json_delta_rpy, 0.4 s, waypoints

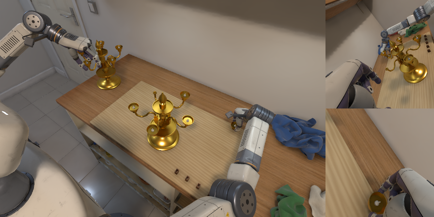R 766 -259 898, 0 0 -100, 86 50 0, 23, tips 15 20 124, 15 72 125, 6 44 65, -10 41 58, -21 40 52. L 453 302 1194, 13 -27 -95, -43 85 -30, 33, tips 15 -14 125, 15 -80 126, 6 -44 74, -10 -40 65, -21 -39 60. Base. Camera 131 -288 1603, 54 40 -74, 59 -81 -1

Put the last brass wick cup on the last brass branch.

{"right": {"position": {"x": -4.2, "y": 22.4, "z": 41.9}, "grip": 0.08, "thumb": {"thumb_x": 0.4, "thumb_y": 12.5, "thumb_z": -2.1}, "index": {"index_x": 1.5, "index_y": -12.6, "index_z": -2.7}, "middle": {"middle_x": 0.0, "middle_y": 1.1, "middle_z": -2.6}, "ring": {"ring_x": -0.9, "ring_y": 1.2, "ring_z": -1.7}, "little": {"little_x": 0.0, "little_y": 0.9, "little_z": -1.6}}, "left": {"position": {"x": -0.3, "y": 0.1, "z": -0.1}, "thumb": {"thumb_x": -0.1, "thumb_y": 0.6, "thumb_z": 0.0}, "index": {"index_x": 0.0, "index_y": -0.3, "index_z": 0.0}, "middle": {"middle_x": 0.0, "middle_y": 0.4, "middle_z": -0.5}, "ring": {"ring_x": 0.0, "ring_y": 0.1, "ring_z": -0.3}, "little": {"little_x": 0.4, "little_y": 0.0, "little_z": -0.5}}, "base": {"forward": 0.0, "left": 0.1, "turn_left": 0.0}}
